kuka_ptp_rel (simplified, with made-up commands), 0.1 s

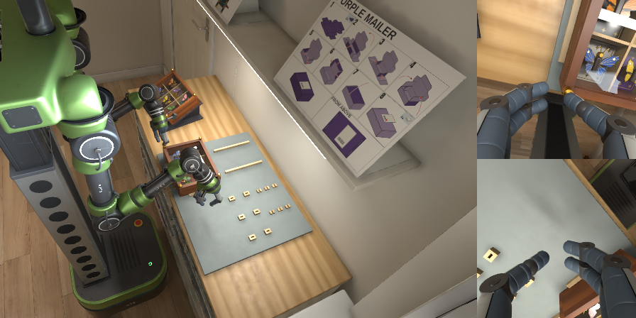R joints -2 -11 133 -25 -90 -146, 406 -261 907, 0 0 -100, -77 64 0, 18, tips 0 -18 145, 12 17 147, -12 17 147. L joints -5 -17 137 41 -102 120, 334 120 905, 3 -3 -100, 16 -99 4, 19, tips 0 18 144, 12 -18 146, -12 -19 146. Torso joints 614. Base. Camera 108 -903 1982, 36 56 -75, 90 -42 11

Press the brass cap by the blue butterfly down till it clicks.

R: PTP_REL {A1 0.15, A2 -0.11, A3 0.09, A4 0.12, A5 0.10, A6 -0.07}
R: GRIP(17.2)
L: PTP_REL {A1 -0.52, A2 1.09, A3 1.79, A4 0.23, A5 -1.92, A6 2.21}
L: GRIP(50.6)
L: SET_thumb({thumb_x 0.0, thumb_y 2.7, thumb_z 0.1})
SET_base({forward -0.1, left 0.2, turn_left 0.06})
